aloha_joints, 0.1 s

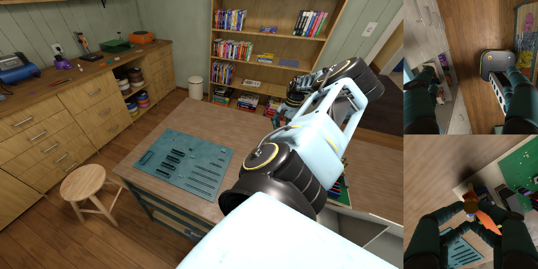R joints 38 112 -93 57 -38 65 -47, 109 -752 156, 2 8 -100, -92 40 1, 19, tips 19 -17 131, 19 18 131, -19 5 127, -19 -6 128. L joints 98 104 -96 139 -90 93 -55, 299 356 231, 0 0 -100, 0 -100 0, 112, tips 19 66 131, 19 -66 131, -19 -66 131, -19 66 131. Torso joints 756. Base. Head -55 44. Camera 97 -70 661, 41 -59 -70, -82 -57 0
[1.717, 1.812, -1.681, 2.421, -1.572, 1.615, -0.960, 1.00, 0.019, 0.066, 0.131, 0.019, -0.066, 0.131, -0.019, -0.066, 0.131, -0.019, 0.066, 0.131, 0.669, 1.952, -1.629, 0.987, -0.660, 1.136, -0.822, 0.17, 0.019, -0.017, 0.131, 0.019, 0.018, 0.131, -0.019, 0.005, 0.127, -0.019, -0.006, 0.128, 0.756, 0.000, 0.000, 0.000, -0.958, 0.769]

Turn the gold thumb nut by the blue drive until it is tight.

[1.717, 1.812, -1.682, 2.419, -1.572, 1.614, -0.963, 1.00, 0.019, 0.066, 0.131, 0.019, -0.066, 0.131, -0.019, -0.066, 0.131, -0.019, 0.066, 0.131, 0.573, 1.953, -1.599, 0.993, -0.555, 1.077, -0.233, 0.04, 0.019, -0.006, 0.126, 0.019, -0.002, 0.123, -0.019, -0.003, 0.123, -0.019, 0.001, 0.123, 0.756, 0.000, 0.000, 0.000, -0.958, 0.769]
